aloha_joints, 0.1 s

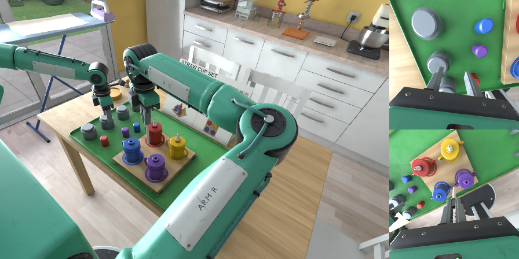R joints 112 9 -90 95 -69 91 -76, 483 79 270, 0 -1 -100, -30 -95 1, 7. L joints 116 66 -124 113 96 -77 23, 518 376 99, 0 -1 -100, -34 -94 1, 48. Torso joints 512. Base. Camera 131 -329 721, 63 39 -67, 60 -80 10
[2.023, 1.147, -2.158, 1.964, 1.678, -1.340, 0.406, 0.44, 1.947, 0.150, -1.579, 1.665, -1.196, 1.588, -1.322, 0.06, 0.512, 0.000, 0.000, 0.000]

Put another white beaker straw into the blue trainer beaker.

[2.021, 1.146, -2.159, 1.964, 1.677, -1.338, 0.406, 0.44, 1.941, 0.038, -1.585, 1.592, -1.203, 1.563, -1.289, 0.00, 0.513, 0.000, 0.000, 0.000]
